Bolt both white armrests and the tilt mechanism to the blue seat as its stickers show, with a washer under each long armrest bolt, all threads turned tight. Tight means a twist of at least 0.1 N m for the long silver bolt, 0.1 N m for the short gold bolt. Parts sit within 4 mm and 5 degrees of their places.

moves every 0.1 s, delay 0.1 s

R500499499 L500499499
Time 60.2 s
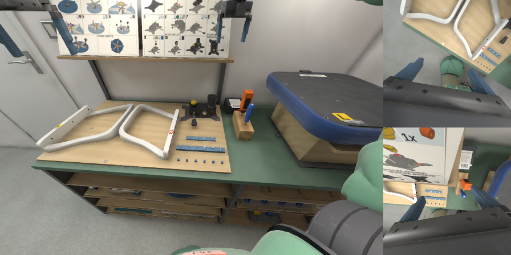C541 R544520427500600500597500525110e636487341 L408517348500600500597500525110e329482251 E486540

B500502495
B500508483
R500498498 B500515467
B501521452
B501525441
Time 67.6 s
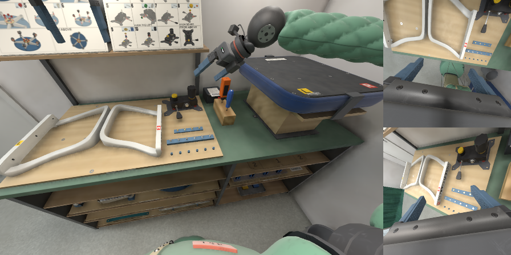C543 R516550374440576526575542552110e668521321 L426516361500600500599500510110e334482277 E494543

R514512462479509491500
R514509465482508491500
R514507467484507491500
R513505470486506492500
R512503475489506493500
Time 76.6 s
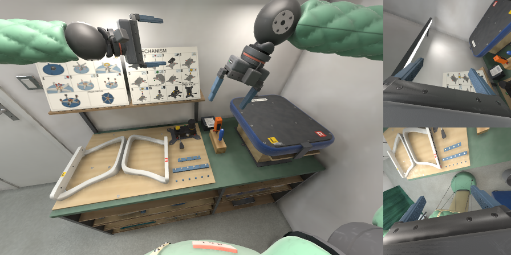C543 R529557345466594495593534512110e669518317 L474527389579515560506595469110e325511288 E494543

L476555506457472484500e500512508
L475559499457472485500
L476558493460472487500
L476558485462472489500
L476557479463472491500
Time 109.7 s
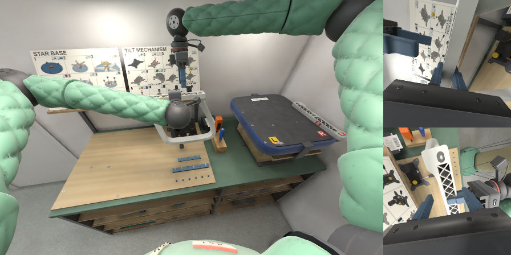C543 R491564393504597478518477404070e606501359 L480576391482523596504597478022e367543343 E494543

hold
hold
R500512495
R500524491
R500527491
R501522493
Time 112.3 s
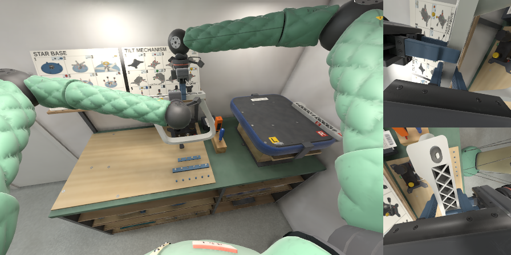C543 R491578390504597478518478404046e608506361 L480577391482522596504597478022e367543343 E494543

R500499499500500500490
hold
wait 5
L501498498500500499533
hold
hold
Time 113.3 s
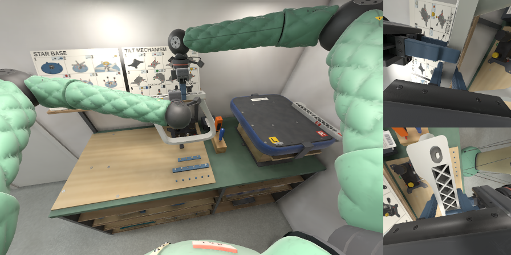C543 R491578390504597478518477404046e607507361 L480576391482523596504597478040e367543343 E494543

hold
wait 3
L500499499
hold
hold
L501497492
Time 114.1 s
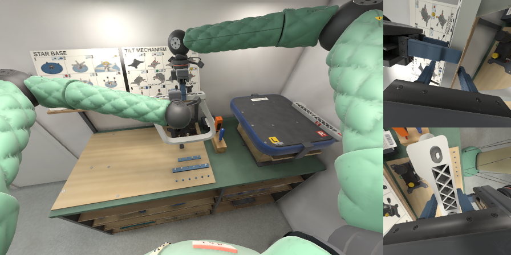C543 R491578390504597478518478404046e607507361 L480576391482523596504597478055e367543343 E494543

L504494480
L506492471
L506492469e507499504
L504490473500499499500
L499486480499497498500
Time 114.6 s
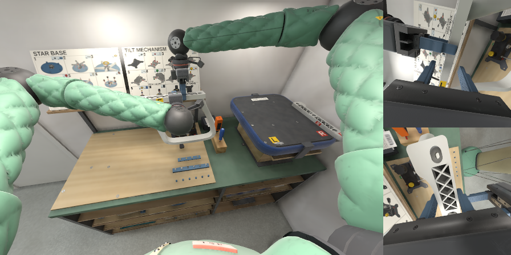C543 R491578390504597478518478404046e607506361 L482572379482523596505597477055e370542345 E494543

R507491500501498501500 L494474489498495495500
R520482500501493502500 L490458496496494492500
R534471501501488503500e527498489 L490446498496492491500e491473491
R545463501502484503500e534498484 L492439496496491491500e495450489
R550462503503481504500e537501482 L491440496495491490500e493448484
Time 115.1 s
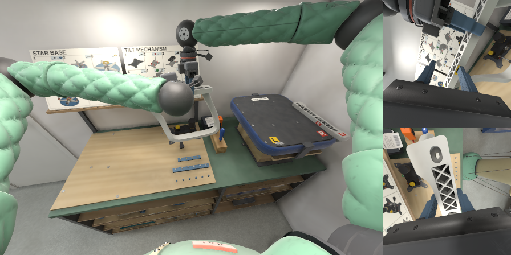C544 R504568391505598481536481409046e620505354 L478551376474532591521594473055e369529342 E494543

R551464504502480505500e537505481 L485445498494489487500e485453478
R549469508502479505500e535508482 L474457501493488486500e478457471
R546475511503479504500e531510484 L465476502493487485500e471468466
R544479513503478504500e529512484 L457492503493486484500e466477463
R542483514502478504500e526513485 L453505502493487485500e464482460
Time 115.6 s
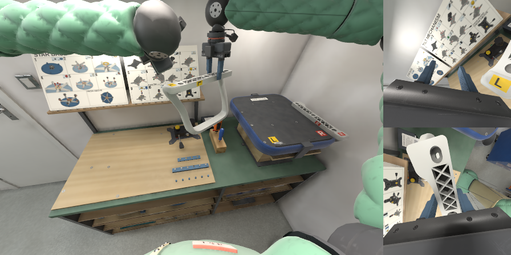C543 R530554396503599489571490431046e639507343 L462533377466551579551581470055e356507326 E494543

R543485514502478504500e525515485 L452514501492487485500e464487459
R542488512503479504500e523515486 L453521500492487485500e465507466
R544489511503479505500e523516485 L452527500493486484500e463527471
R544490511502479505500e522515484 L451533499493487484500e462538473
R543492507502479504500e522515484 L452537497492487485500e465540472
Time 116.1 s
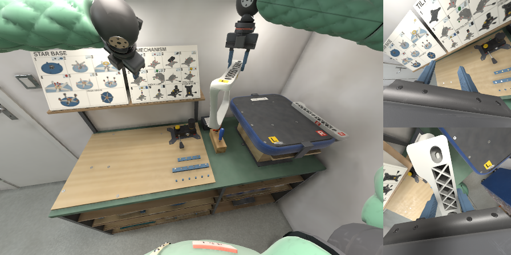C543 R554549404499600494595499467046e655515332 L437546378466571562578558477055e335512306 E494543

R543492501503479504500e523515481 L453541495492487485500e468539470
R544492491503479504500e526517475 L456543492493487485500e469538468
R546493480502480504500e529518470 L459545489494488486500e473536467
R544494473502482504500e528517467 L463548487493488486500e476535467
R537495472502486503500e523515470 L467550486493488487500e479533469
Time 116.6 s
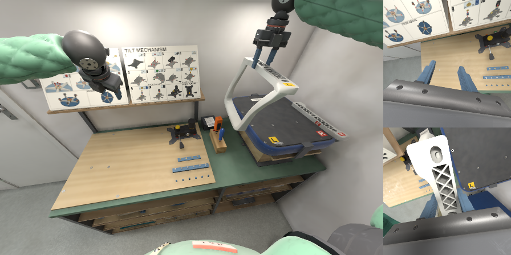C543 R579547398494600498599507508046e672524314 L414571374476587544595531491055e319531286 E494543

R524496479501491502500e515511480 L469553484494488487500e482531468
R509497491500496501500 L471554482494489487500e484528466
R499497498 L472555479494490488500e486526465
L476553476495491489500e488522465
L480549474495491490500
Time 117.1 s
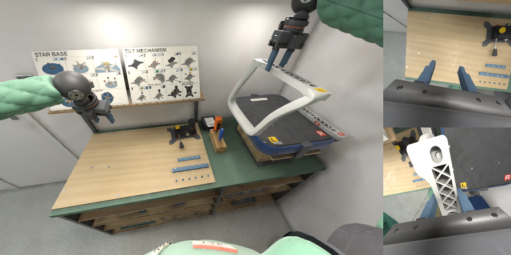C543 R586547394493600499598507517046e677527309 L399601365489595530599508509055e309546265 E494543

R500496498500500502500 L485540474496493491500
L491526480497495494500
L496511490
hold
hold
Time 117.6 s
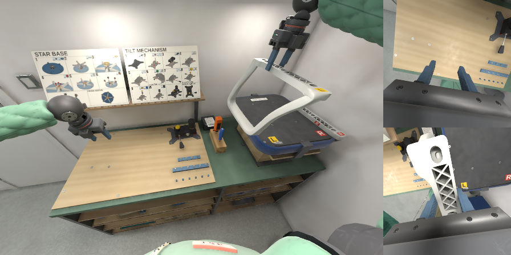C543 R586546394492600499598508517046e677527309 L394613358496597525599500517055e307550255 E494543

R499498499
hold
hold
R499495496
R499496496
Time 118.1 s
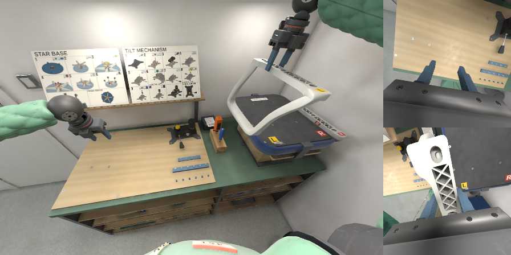C543 R586546393492600499598508517046e677527308 L395613357496597525599500517055e307550255 E494543

hold
hold
hold
hold
hold
hold
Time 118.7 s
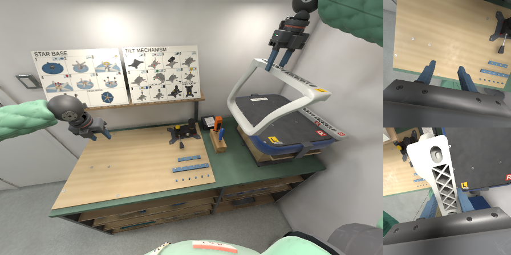C543 R585547393492600499598508517046e677527308 L395613357496597525599500517055e307550255 E494543

hold
hold
R500497499
R500497500
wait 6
R500511498
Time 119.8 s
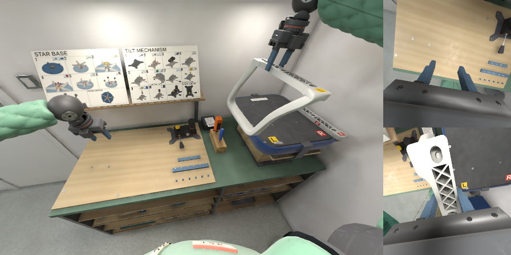C543 R586547393492600499598508517046e677527308 L395613357496597525599500517055e307550255 E494543

R500527498
R501536498
R501538498e501509501
R500540499
R499542498
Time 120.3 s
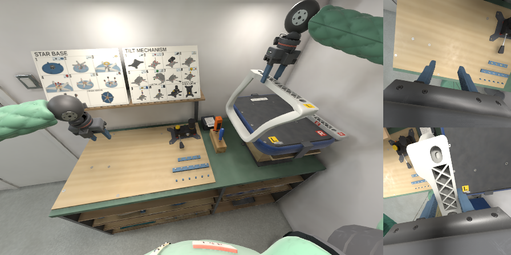C543 R586564394491600500598509517046e680533306 L394613357496597525599500517055e307550255 E494543

R500541498
R500540498499500499500
R501541498499500498500e496507508
R501540498499500497500
R502541498499500496500
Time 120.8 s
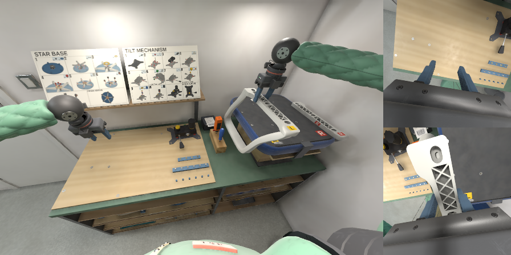C543 R586589394494600501598505517046e680539306 L394613357496597525599500517055e307550255 E494543

R501540498499500496500
R500536498
R500529498499500500500
R501516498
hold
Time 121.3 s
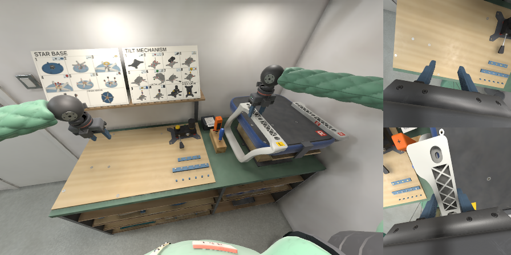C543 R586610393500600501599500516046e680545307 L395613357496597525599500517055e307550255 E494543

R499496499
hold
hold
hold
hold
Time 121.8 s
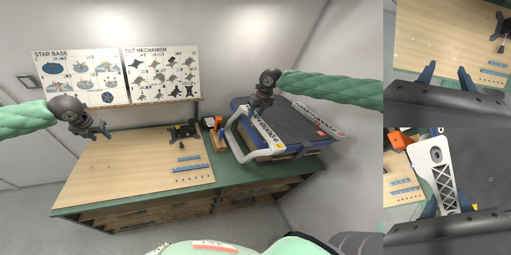C543 R586610394500600500599500516046e680545308 L394613357496597525599500517055e307550255 E494543

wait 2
R501505508e493499512
R502513518e490501517
R502518523e488502521 L500499499e501500505
R502518522e487504522
R502514519e489501518
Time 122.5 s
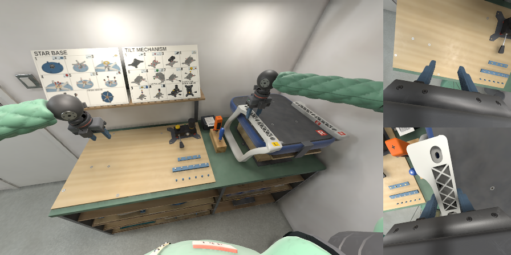C543 R587617402500600501599500516046e677545313 L395613357496597525599500517055e307549255 E494543

R502512513e490504516
R501507507e492506513
R500503503e493502511 Le502497506
R500505499
R500503499
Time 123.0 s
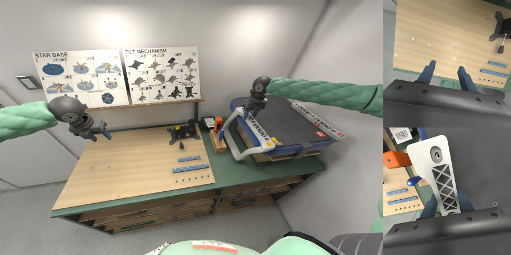C543 R588624407500600500599500516046e675547317 L395613357496597525599500517055e307550254 E494543

hold
R500498499
hold
hold
R499499499500500500524
hold
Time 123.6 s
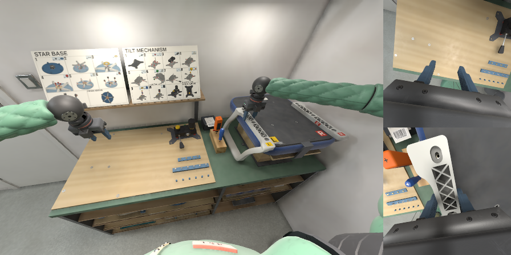C543 R588625408500600500599500516046e674547317 L395613357496597525599500517055e307550255 E494543

hold
R500499499
hold
hold
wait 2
R500496498
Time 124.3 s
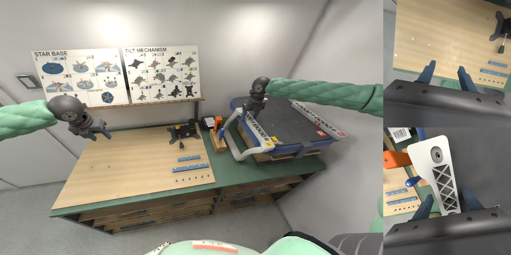C543 R588625408500600500599500516070e674547317 L395613357496597525599500517055e307550255 E494543

R500486498
R500475496
R498469490
R496470482
R495472476e504492493
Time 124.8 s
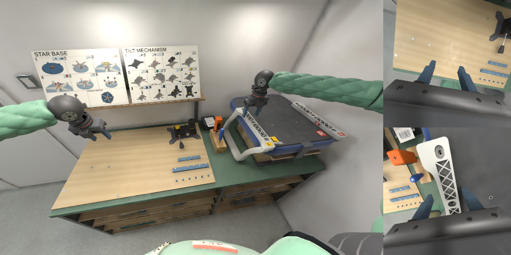C543 R587613404500600500599500516070e676545314 L395613357496597525599500517055e307550255 E494543

R494476472e504491492
R494479473
R495482477
R497489486
hold
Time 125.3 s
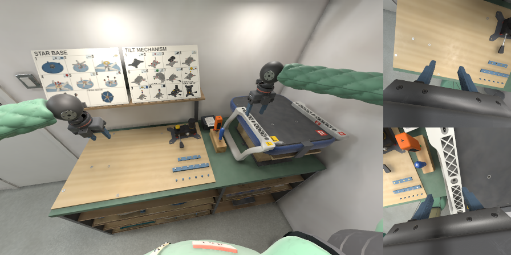C543 R584603392500600501599500516070e680541308 L395612358496597525599500517055e307550255 E494543

hold
R500499499
hold
hold
hold
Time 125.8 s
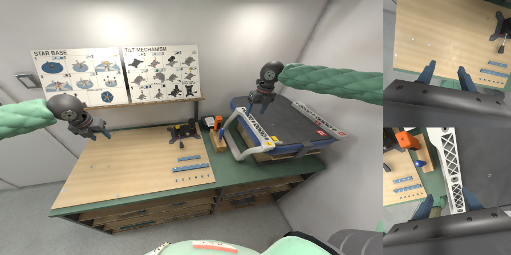C543 R584603392500600500599500516070e680541308 L395612357496597525599500517055e307550255 E494543

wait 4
R501499499
hold
R500499499
hold
hold
R486505506503500501514
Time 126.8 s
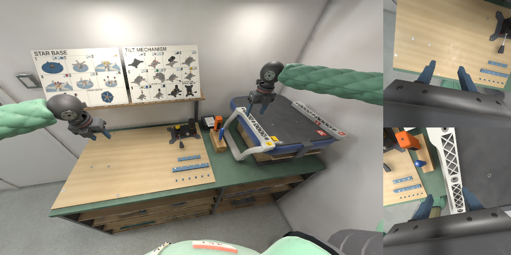C543 R584603392500600500599500516070e680541308 L395612358496597525599500517055e307550255 E494543

R471512513506500501500
R459518519508499501500
R453521522510499502500e476502538
R451522523511499502500e472502540
R451521522512499502500
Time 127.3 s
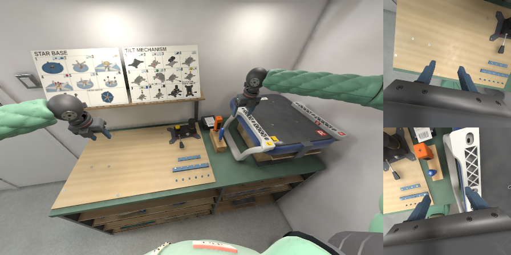C543 R566613401497599513598500517084e669543324 L395613358496597525599500517055e307550255 E494543

R451522523513499503500
R452520524514499503500
R453522524514500503500e466514536
R452524524514499503500e464515536
R453525525514499503500e462518535
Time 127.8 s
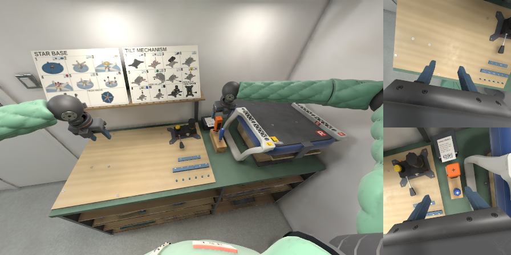C543 R539625415493593536598500519084e653549343 L395612357496597525599500517055e307549255 E494543

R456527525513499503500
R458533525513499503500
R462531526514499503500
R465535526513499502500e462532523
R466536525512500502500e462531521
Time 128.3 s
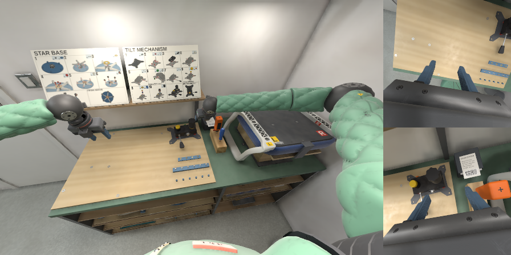C543 R516642429488582557598500521084e635563356 L395613357496597525599500517055e308550254 E494543

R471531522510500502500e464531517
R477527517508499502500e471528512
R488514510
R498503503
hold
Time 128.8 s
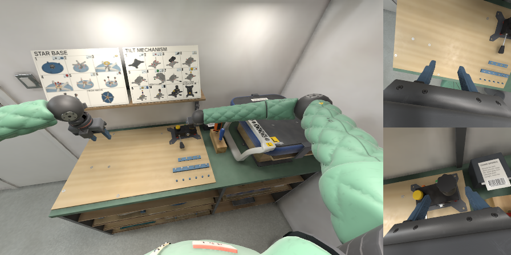C543 R503656437485574566598500522084e625573361 L395613357496597525599500517055e308550254 E494543

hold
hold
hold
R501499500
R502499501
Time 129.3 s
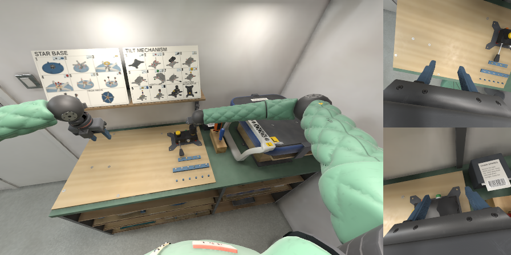C543 R504656438485573566598500522084e624573361 L395613357496597525599500517055e308550255 E494543

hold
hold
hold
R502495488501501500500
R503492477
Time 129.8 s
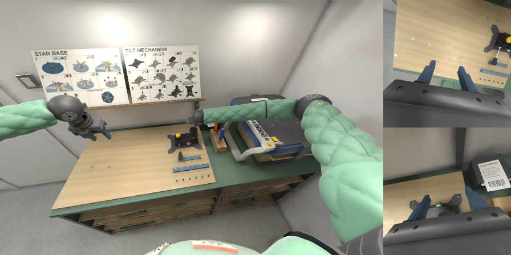C543 R504656438485573567598500521084e625573361 L395613357496597525599500517055e308550254 E494543

R503493468500502500500e503501498
R503497464500502500500e503502498
R504503468500502500500
R504507474500502500500
R503505486
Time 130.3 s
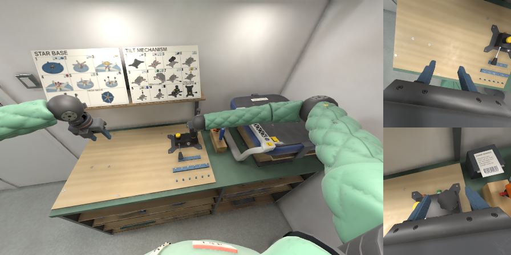C543 R505655422488573567598500518084e629575358 L395613357496597525599500517055e308550255 E494543

R501502495
hold
hold
R501498499
hold
R501498498
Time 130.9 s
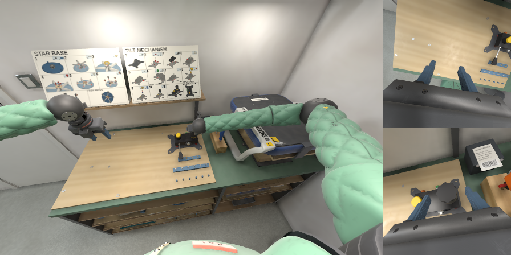C543 R506656419488573567598500518084e630575358 L395613357496597525599500517055e308550255 E494543

R501498498
hold
hold
R501498486500502500500
R501498475500504500500e497504501
R502498480500503500500
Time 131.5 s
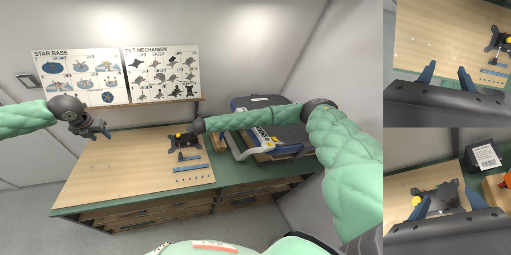C543 R506656415490573568599500516084e630576357 L395613357496597525599500517055e308550254 E494543

hold
R501500499
hold
hold
hold
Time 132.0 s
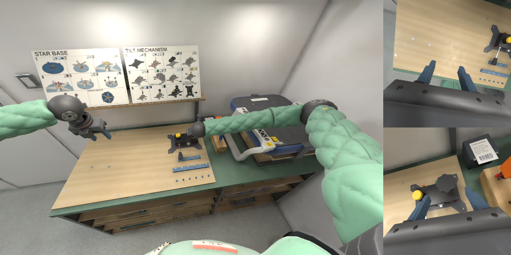C543 R506656413491573568599500514084e630577357 L395613357496597525599500517055e308550255 E494543

R500508508
R498517517
R498522520e485510506
R498521519
R499519517
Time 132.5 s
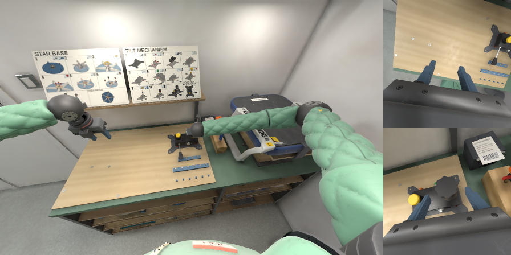C543 R505664420491573568599499514084e625580359 L395613357496597525599500517055e308550255 E494543

R499515514
R500511511
R500507507
R501503502
R501500500
